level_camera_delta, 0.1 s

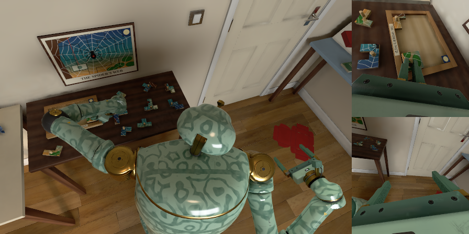R 563 785 316, -18 43 88, 84 -40 37, 110. L -356 982 572, -73 68 4, 5 0 100, 11. Base. Camera 1035, 8 85 52, 100 -9 0

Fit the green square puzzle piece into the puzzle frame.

R500500500 L500501500500501499489 B500500500
